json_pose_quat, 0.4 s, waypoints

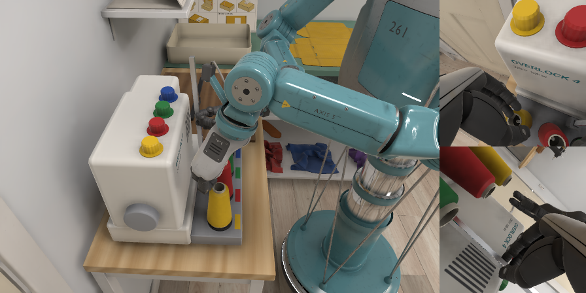R 536 -119 244, 90 -44 -3, 44 90 -2, 5, tips 14 36 125, 21 56 126, 4 56 126. L 559 -10 201, -29 -44 -85, -80 -38 46, 24, tips 15 -27 124, 21 -66 126, 4 -67 125. Base. Camera 722 368 624, -31 -68 -66, -91 42 0
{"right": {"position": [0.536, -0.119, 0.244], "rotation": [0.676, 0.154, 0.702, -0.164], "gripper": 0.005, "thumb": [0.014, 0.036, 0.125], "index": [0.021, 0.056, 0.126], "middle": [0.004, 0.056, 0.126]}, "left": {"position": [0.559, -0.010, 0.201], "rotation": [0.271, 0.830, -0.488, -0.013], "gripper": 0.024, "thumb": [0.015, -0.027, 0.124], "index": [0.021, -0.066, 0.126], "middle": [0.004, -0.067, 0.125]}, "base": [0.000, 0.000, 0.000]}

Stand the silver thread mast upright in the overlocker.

{"right": {"position": [0.536, -0.119, 0.237], "gripper": 0.000, "thumb": [0.015, 0.055, 0.118], "index": [0.020, 0.047, 0.123], "middle": [0.004, 0.048, 0.122]}, "left": {"index": [0.021, -0.066, 0.125]}}
